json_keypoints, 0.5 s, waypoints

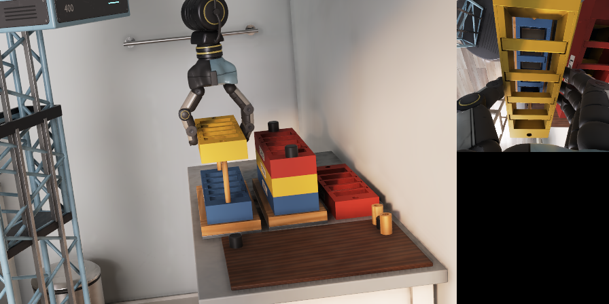R 455 59 198, 2 1 -100, 91 42 2, 94, tips 0 -61 176, 30 56 178, 0 56 178, -30 56 178. Base. Camera 1041 -1423 537, -35 91 -24, 94 33 -9
{"arm": {"points": [452.9, 57.8, 318.2, 403.6, 34.9, 197.0, 507.0, 82.4, 199.4], "thumb": [0.0, -61.2, 175.9], "index": [30.3, 56.0, 178.0], "middle": [0.0, 55.9, 177.8], "ring": [-30.3, 55.8, 178.1]}, "base": [0.0, 0.0, 0.000]}

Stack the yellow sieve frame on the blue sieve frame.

{"arm": {"points": [453.2, 58.0, 273.7, 410.7, 38.2, 152.6, 500.6, 79.4, 154.8], "thumb": [0.0, -30.5, 172.8], "index": [30.3, 39.2, 176.9], "middle": [0.0, 39.1, 176.7], "ring": [-30.3, 39.1, 177.0]}}
